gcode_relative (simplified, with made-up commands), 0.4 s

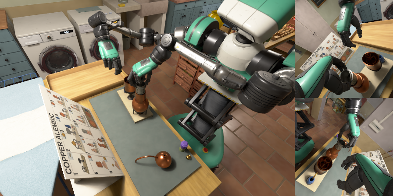R 514 -368 239, 0 0 -100, 17 99 0, 40, tips 15 19 124, 24 74 125, 6 74 126, -10 40 66, -22 40 59. L 480 -215 236, 2 0 -100, -86 51 -1, 38, tips 15 -19 124, 24 -71 125, 6 -73 126, -10 -43 56, -22 -42 51. Camera 818 180 694, -48 -49 -73, -75 66 5

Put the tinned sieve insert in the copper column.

T1 G91 G1 X0.0 Y0.0 Z0.0 A0.0 B0.0 C0.0 S40.6
T2 G91 G1 X-0.1 Y-0.5 Z-9.6 A0.0 B0.0 C0.0 S22.9
T2 M100 (thumb) -0.2 -2.6 -0.9
T2 M100 (index) 0.2 1.1 -0.5
T2 M100 (middle) 0.0 1.1 0.0
